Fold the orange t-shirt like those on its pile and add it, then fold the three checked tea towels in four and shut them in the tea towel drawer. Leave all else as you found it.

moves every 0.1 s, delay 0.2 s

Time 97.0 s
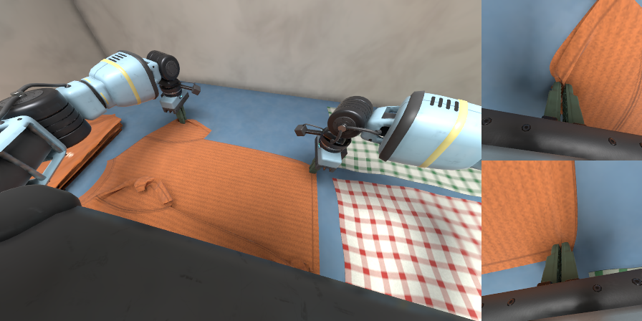C554 R560611320500600500525500597003e611539266 L440611380500600500475500403005e406551312 E514554

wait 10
R500501498500500500500 L499498497500500500500
R500499497501500500500 L498491494501500500500
R499496496502501500500 L497482491502500499500
R499493495502501499500 L497475489503500499495
R499491495503500499500 L496474487503500499500
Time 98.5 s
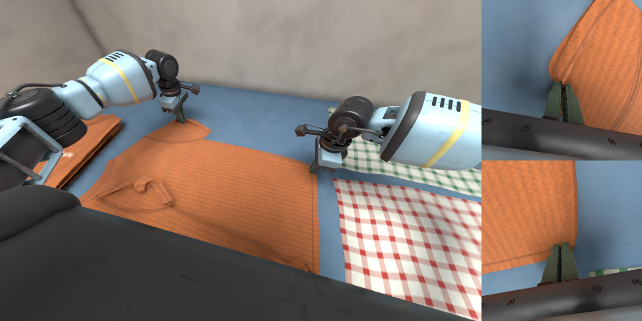C554 R560611319500600501525499597003e612538266 L440609379500600501475501403005e404550311 E514554

R499491495503500499500 L496476486503500499500
R499492494503500500500 L496478485503500499500
R499493494504500499500 L496478484504500498500
R499493494504500499500 L496479483505500498500
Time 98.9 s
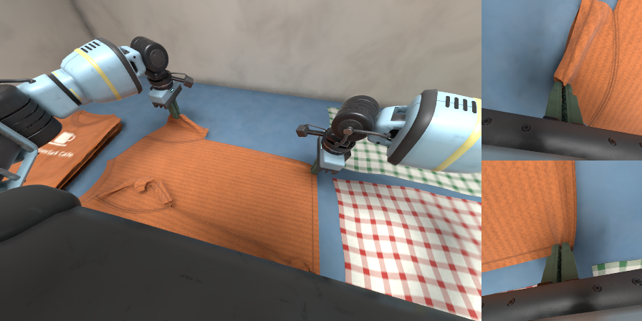C554 R559607317501600505525495597003e613536264 L438599374501600506475506403004e395547307 E514554

R498493493504500499500 L495480482505500498500e478491485
R498493493504500499500 L495481481504500499500e479492484
R498494493505500499500 L495481480505500499500e479491484
R498495493505500498500 L495483479505500499500e480495483
